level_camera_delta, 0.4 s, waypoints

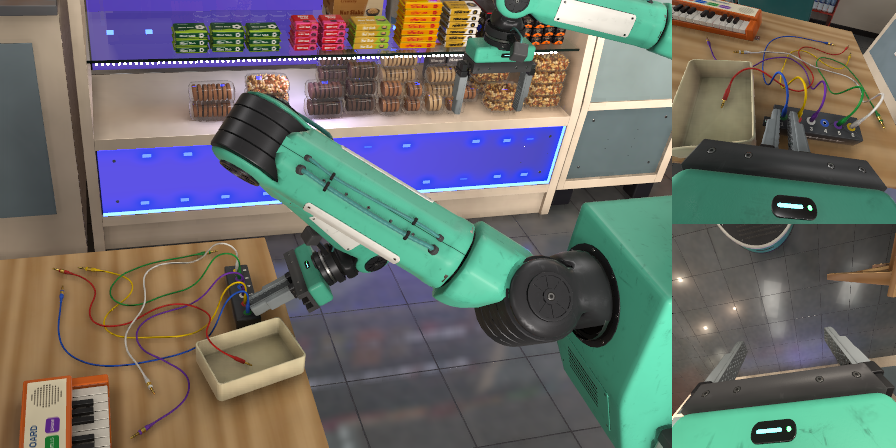R 334 636 1263, 0 100 0, -97 0 -26, 110. L -48 896 979, -83 51 -22, -26 0 97, 12. Camera 940, 6 59 80, 100 -9 0

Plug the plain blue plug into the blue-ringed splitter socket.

R500500500500500500500 L485500496500501500500
